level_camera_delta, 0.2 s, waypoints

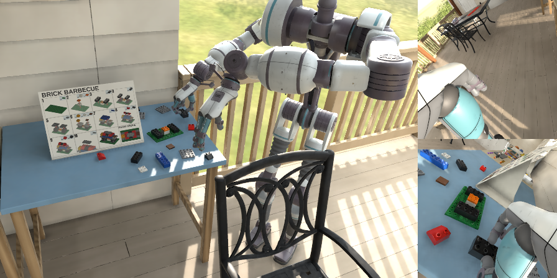R -77 982 1705, -4 100 -3, -87 -5 -50, 13, tips 24 34 133, 26 80 135, 8 54 80. L 47 678 1041, 0 100 0, 54 0 84, 119, tips 21 13 152, 30 -130 154, 6 -130 154. Base. Camera 1803, 4 56 83, 100 -7 0

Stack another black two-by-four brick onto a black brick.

R483488459500501501487t501513494i502486494m500501498 L500499500500500500500 B500500500
